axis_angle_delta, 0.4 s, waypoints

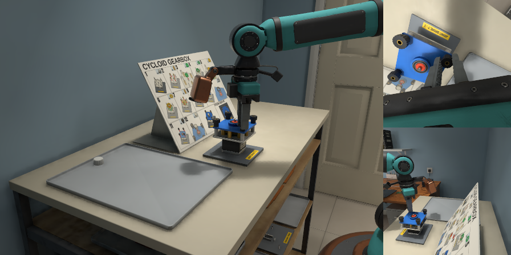R 455 338 116, 0 0 -100, -77 64 0, 21. Base. Camera -6 1088 399, 62 -72 -32, -76 -65 0

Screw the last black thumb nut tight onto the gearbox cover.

position: 0.0 0.0 0.1; rotation: 0.00 0.00 -1.00 62.4; gripper: 0.0
base: 0.0 0.0 0.0
